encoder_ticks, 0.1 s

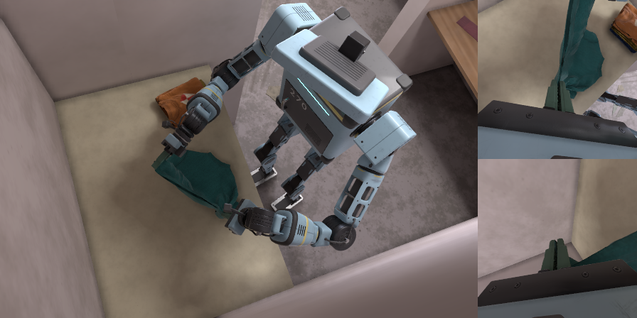R joints 36 20 -28 101 4 -47 -63, 621 -162 244, 93 21 -31, -30 -5 -95, 3. L joints 58 29 -37 97 67 -88 -22, 518 123 248, 21 -50 -84, -92 -39 0, 3. Torso joints 511. Base. Camera 806 340 1670, -29 -23 -93, -81 58 11
2459,2275,1728,3203,2098,1509,1334,3,2705,2377,1622,3157,2812,1048,1797,3,511,0,0,2048

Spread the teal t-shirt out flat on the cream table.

2441,2281,1734,3230,2087,1498,1340,4,2698,2380,1621,3176,2812,1045,1805,5,511,8,-1,2052
